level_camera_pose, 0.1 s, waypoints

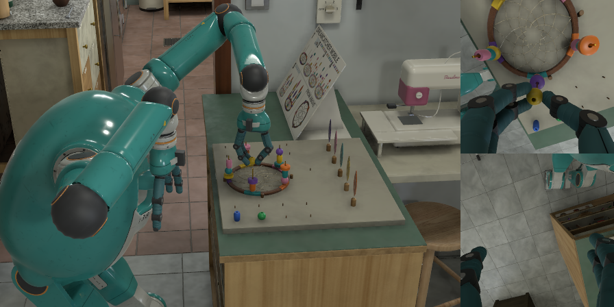R -142 771 1216, 0 100 0, 17 0 99, 126, tips 0 -75 146, 12 74 147, -12 74 147. L 58 865 1592, 0 100 -1, 93 0 -36, 10, tips 0 13 146, 12 -15 147, -12 -13 147. Base. Camera 1826, 0 47 88, 100 1 0
R464693554500600500517500599126t500500500i500500500m500500500 L514716648500600499593500464010t500500500i500500500m500500500 B500500500

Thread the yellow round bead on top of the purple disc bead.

L515718647495600505593507464000t500491496i500507498m500507498
